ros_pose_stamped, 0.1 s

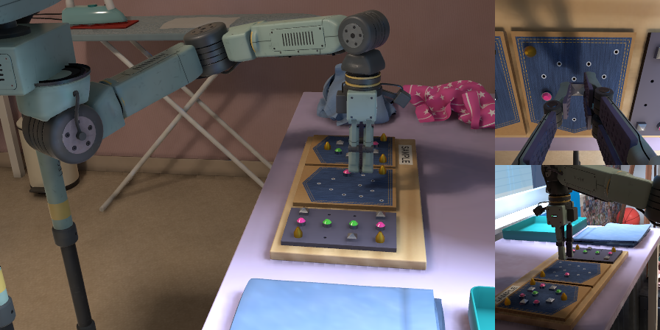R 764 115 80, 0 -1 -100, -3 -100 1, 15. Camera 761 -971 556, -18 90 -40, 98 17 -6
pose: {position: {x: 0.7638, y: 0.1153, z: 0.0802}, orientation: {x: 1.000, y: -0.018, z: 0.000, w: 0.004}}
gripper: {position: 0.0151}

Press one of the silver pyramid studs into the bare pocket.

pose: {position: {x: 0.7669, y: 0.1553, z: 0.0772}, orientation: {x: 1.000, y: -0.018, z: 0.000, w: 0.001}}
gripper: {position: 0.0000}
